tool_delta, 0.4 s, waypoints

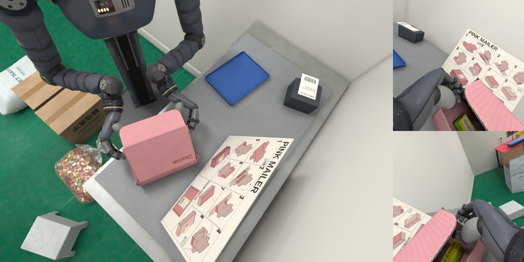R -185 637 156, 65 42 -63, -70 0 -71, 27, tips 15 26 125, 21 68 125, 4 67 125, -13 68 121, -28 70 109. L 11 640 241, 3 42 -91, -100 0 -3, 0, tips 16 -38 124, 24 -52 126, 4 -52 124, -12 -59 120, -28 -49 109. Camera 1617, 6 94 34, 100 -7 0

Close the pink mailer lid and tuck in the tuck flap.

R491499455501496499500t500500499i500500500m500500500r500500500l501500500 L499502502499499500500t499486495i497513494m500501500r500500500l500499500
